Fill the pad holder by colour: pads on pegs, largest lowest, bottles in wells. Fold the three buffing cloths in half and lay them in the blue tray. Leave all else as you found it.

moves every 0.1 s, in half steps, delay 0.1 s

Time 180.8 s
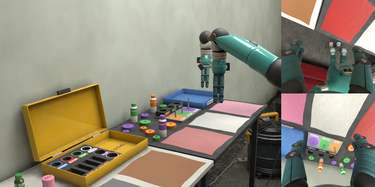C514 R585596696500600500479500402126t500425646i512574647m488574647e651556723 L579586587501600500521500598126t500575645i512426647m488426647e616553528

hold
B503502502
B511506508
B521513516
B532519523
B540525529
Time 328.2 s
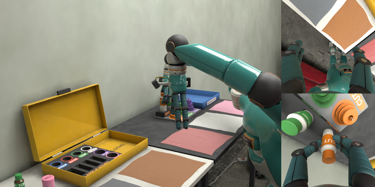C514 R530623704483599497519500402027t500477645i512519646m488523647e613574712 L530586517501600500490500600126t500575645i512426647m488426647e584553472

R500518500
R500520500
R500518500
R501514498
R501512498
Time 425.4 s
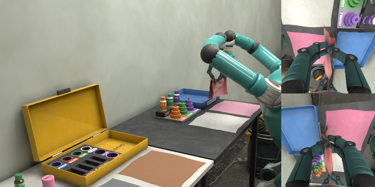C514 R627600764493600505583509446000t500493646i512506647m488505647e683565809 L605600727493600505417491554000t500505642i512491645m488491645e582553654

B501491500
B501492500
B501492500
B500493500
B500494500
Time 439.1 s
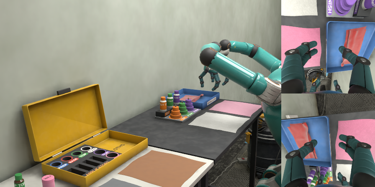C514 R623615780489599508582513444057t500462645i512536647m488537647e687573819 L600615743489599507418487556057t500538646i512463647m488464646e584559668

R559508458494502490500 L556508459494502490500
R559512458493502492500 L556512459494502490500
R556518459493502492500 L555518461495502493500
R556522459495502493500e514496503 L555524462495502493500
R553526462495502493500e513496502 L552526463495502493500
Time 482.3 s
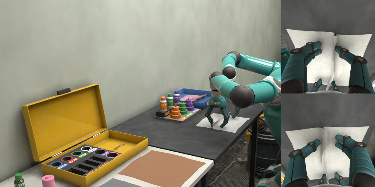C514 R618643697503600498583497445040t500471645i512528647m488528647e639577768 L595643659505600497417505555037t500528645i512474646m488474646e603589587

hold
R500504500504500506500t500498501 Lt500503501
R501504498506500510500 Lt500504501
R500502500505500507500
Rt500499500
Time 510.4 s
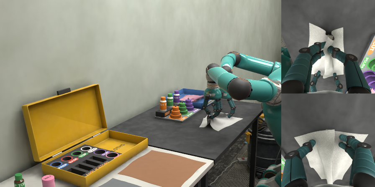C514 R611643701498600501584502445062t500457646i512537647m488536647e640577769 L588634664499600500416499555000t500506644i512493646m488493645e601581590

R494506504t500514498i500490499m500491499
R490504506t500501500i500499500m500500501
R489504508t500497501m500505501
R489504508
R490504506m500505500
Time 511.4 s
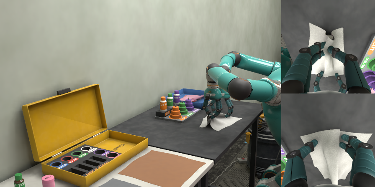C514 R608643703497600501584503445060t500463646i512543647m488537647e640577770 L589634664499600500416499555000t500506644i512493646m488493645e601581590

R489506508i500489500
R489506508i500487499
R489506508i500486499
R489506508i500486499
R489506508i500487499
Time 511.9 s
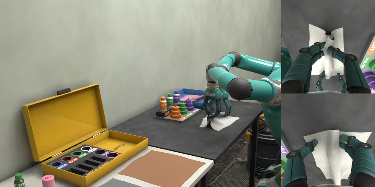C514 R606643704498600501584503445057t500463646i512539647m488536647e640578770 L589634664499600500416499555000t500506644i512493646m488493645e601581590

hold
Ri500489499
hold
hold
Ri500493499
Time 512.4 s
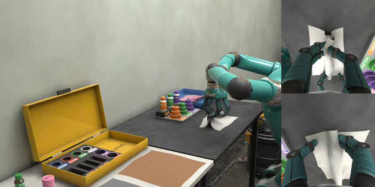C514 R605643705497600501584503445054t500463646i512532646m488537647e640578770 L589634664499600500416499555000t500506644i512493646m488493645e601581590

Ri500496499
Ri500498500
Ri500501500m500498500
Rt500502500i500504501m500496500
R500504500i500505501m500495500
R503504499504500502500t500503500i500503501m500496500
R504504497t500503500m500495501
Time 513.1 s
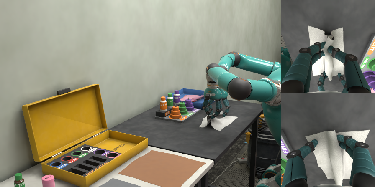C514 R605643705497600501584503445052t500464646i512530646m488538646e640578770 L588634664499600500416499555000t500506644i512493646m488493645e601581590

R505504498t500504499i500500501m500495500
R506504496501500503500m500495500
Rt500504500i500498500m500495500
R505504498m500495500
R506504496502500501500t500504500i500498500m500495500
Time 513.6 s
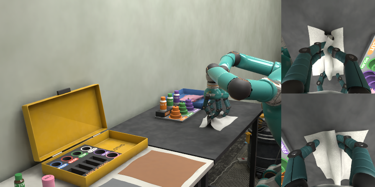C514 R606643704496600502583505445044t500469645i512528646m488533646e640577770 L588634664499600500416499555000t500506644i512493646m488493645e601581590

R504504496t500503500m500495500
R504504497t500504500i500498500m500495500
R505504498m500495500
R506504496t500504500i500497500
Ri500498501m500496500
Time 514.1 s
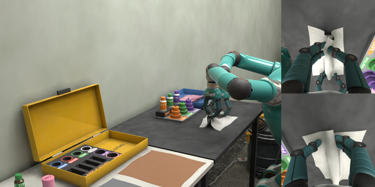C514 R607643703495600503583505445034t500474645i512524646m488528646e640577769 L588634664499600500416499555000t500506644i512493646m488493645e601581590

R506504496t500504500i500497501m500496500
R506504496m500496500
R506504496t500504500i500497500m500496500e502492496
Rm500496500
R504502497t500504500i500497501
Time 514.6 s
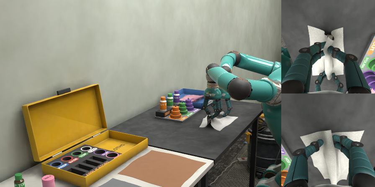C514 R608643703495600503583506445024t500479645i512518646m488522646e640576769 L588634664499600500416500555000t500506644i512493646m488493645e600581590

R506502496i500498501m500496501
R506502496t500504500i500497501
R506504496m500496500
R506504496t500501500i500501500m500498500
Rt500504498i500498499m500497499
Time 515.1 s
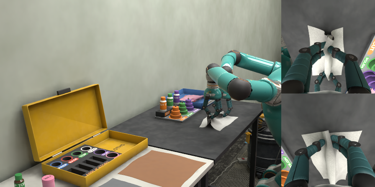C514 R610643702495600503583506445014t500484645i512513646m488517646e640575769 L588634664499600500416499555000t500506644i512493646m488493645e600581590

Rt500508497i500495498m500495498
Rt500510496i500493498m500493498
hold
Rm500496499
Rt500502500
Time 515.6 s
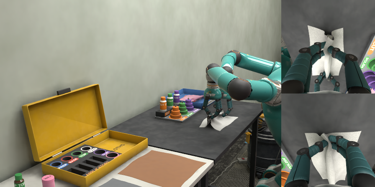C514 R610643702495600503583506445000t500492642i512508644m488511645e640575768 L588634664499600500416499555000t500506644i512493646m488493645e600581590

Ri500498500m500499500
Rt500504499i500496499m500497499
R500500500499500497500t500505498i500495499m500496499
R500502500497500496500
R500502500497500496500t500505498
Ri500495498m500496499
R500502500499500497500t500506498
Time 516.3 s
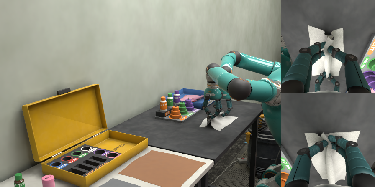C514 R610643702497600502583503445000t500492643i512508645m488510645e640576769 L588634664499600500416499555000t500506644i512493646m488493645e600581590

hold
R500502500499500497500
Rm500495498
R500502500498500499500
hold
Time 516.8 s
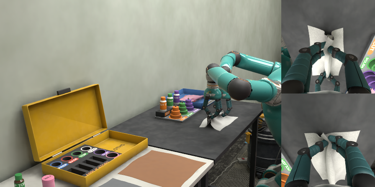C514 R610643702499600501583501445000t500492643i512508645m488510645e640577769 L588634664499600500416499555000t500506644i512493646m488493645e600581590

hold
R501498498
R501496498
R500494500i500494498
R500490500
R500488500
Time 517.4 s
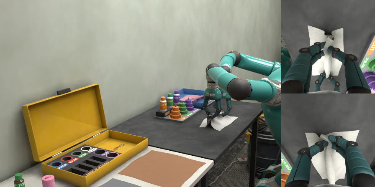C514 R610643701499600500584501445000t500492643i512508645m488510645e640577769 L588634664499600500416499555000t500506644i512493646m488493645e600581590

R500486500
R499486502
R500484500
R500484500
R500486500
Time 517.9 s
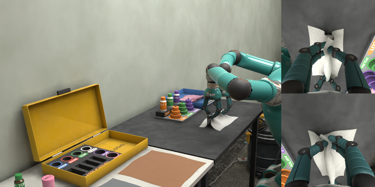C514 R610639702499600501583501445000t500492643i512507645m488510645e641575769 L588634664499600500416499555000t500506644i512493646m488493645e600581590

R500490500499500497500
R500492500
R500496500500500500500
hold
hold
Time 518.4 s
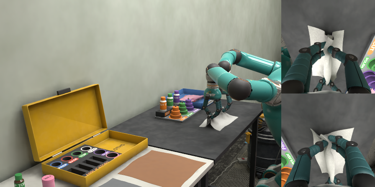C514 R610636701500600500584500445000t500492643i512507645m488510645e641574769 L588634664499600500416499555000t500506644i512493646m488493645e600581590

R500502500499500497500 L499500502499500497500
Rt500499500i500501500m500502500 L497502501497500496500t500501499i500499499m500498500
R500502500t500484502i500516501m500515501 L497504501t500517502i500484501m500483502
R500502500498500499500t500473502i500527501m500524501 Lt500527502i500476501m500475502
R500504500t500474502m500523501 L500504500t500527501i500475501m500475501
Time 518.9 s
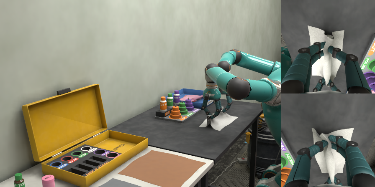C514 R610636701501600500583499445006t500489644i512511646m488513645e641574769 L588634664501600499416501555003t500510644i512490645m488489645e600581591

Rt500484500i500516500 L500504500t500517500i500483500
R500504500 L500506500
R500504500 L500508500
R500506500 L500512500
R500506500 L500512500
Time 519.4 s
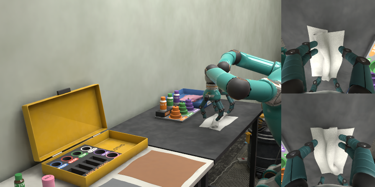C514 R610637701501600499583498445055t500463645i512536647m488536646e641575769 L588635664501600499416502555055t500537645i512465646m488464646e600581591

R500508500 L500512500
R500508500 L500512500
R500510500 L500514500
R500510500 L500514500
R500510500 L500514500
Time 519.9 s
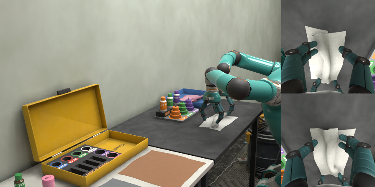C514 R610640702501600499583498445056t500463645i512536647m488536646e640576769 L588639664501600499416501555055t500537645i512464646m488464646e600581591

R500508500 L500512500
R500508500 L500510500
R500508500 L500508500
R500508500 L500506500
L500506500
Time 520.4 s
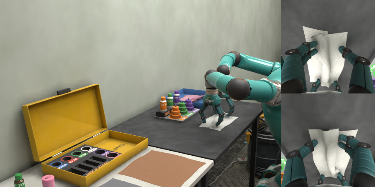C514 R610642702501600499583498445056t500463645i512536647m488536646e640577770 L588642664501600499416501555055t500537645i512465646m488464646e600581591

R500502500
hold
L500500500
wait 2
R500496500496500494500 L501496498495500493500
R503492499491500487500 L503494499491500487500
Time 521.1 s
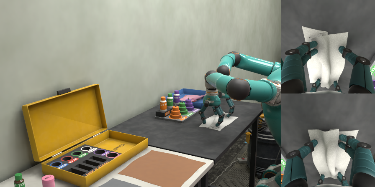C514 R610643701501600499583498445056t500463645i512536647m488536646e640577770 L588643664501600499416501555055t500537645i512464646m488464646e600582591

R506494496489500486500 L503494499490500484500
R508496493491500487500 L503496499490500484500
R507502495494500490500 L504502497
R504506497 L501506498
R500506500 L501506498
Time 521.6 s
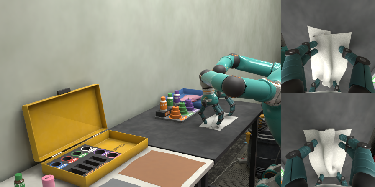C514 R612642700513599492583485446056t500463645i512536647m488536646e639581771 L589642663513599491417516554055t500537645i512464646m488464646e596580595

R500506500t500498500i500502500m500502500 L500504500t500503500i500497500m500498500
R497506501t500497500 L497504501
R494504504502500501500t500494500i500504500m500504500 L494502504t500505500i500496500m500496500
R493504505t500493501 L490502506t500507500
R492504507t500492501i500503500m500503500 L490502506t500508500i500497500m500497500
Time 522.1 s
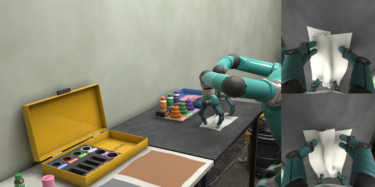C514 R612642700512599492583485446058t500463645i512538647m488538646e639581771 L589642663513599491417515554058t500537645i512462646m488462646e596580595

R490504506t500490501i500504500m500504500 L490502506501500503500t500510500i500497500m500496500
R489504508t500489501 L490502506t500510501i500497500
R490504506502500501500t500487500i500504500m500504500 L491502504t500511500i500496500m500496500
R489504508t500487500 L491502504t500510500i500496500m500496500
R489506508t500485499i500504500m500504500 L490502506t500511500i500495500m500496500
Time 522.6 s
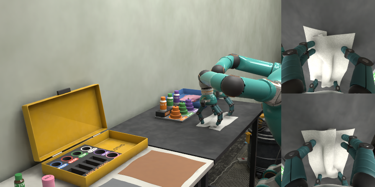C514 R610642702511599492583486446068t500457646i512543647m488543646e639581771 L587642665512599492417514554070t500545645i512458646m488457646e595579596

R489504508500500500500t500487499i500504500m500504500 L490502506t500511500i500496500m500496500
R489504508t500486499i500505500m500505500 L492502507502500501500t500510500i500496500m500496500
R490504506500500500500t500488499i500505500m500505500 L493504505t500510499i500495500m500495500
R492504507t500490499i500504500m500504500 L491504504t500508499
R492504507500500500500t500492499i500504500m500504500 L491502504t500508499i500496500m500496500
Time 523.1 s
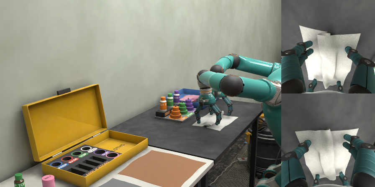C514 R608642703511599493583487446088t500444645i512549647m488549646e639581771 L585642666511599493417513555086t500555645i512451646m488451646e594579597

R490504506i500504500m500504500 L490502506i500497500m500496500
R490504506502500501500t500495500i500504500m500504500 L491502504500500500500t500505500i500497500m500496500
R490504506i500504500m500504500 L493502505t500505500i500496500m500496500
R490504506t500495500i500504500m500504500 L493502505499500502500i500496500m500496500
R490504506i500504500m500504500 L490502506t500505499i500496500m500496500
